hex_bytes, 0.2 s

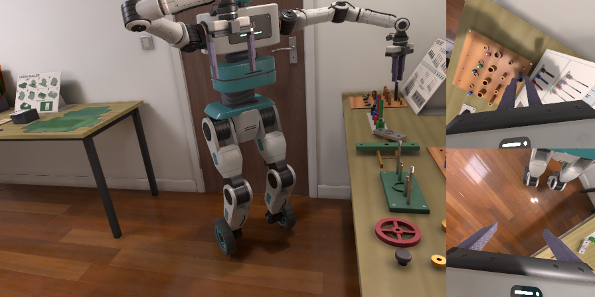R 14 188 1109, 0 100 0, 91 0 42, 128. L 836 423 1652, -1 100 0, 94 1 33, 24. Base. Camera 1264, -5 39 92, 99 13 0

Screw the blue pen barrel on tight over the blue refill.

80080080080080080000080380389E800800800D0E800800800
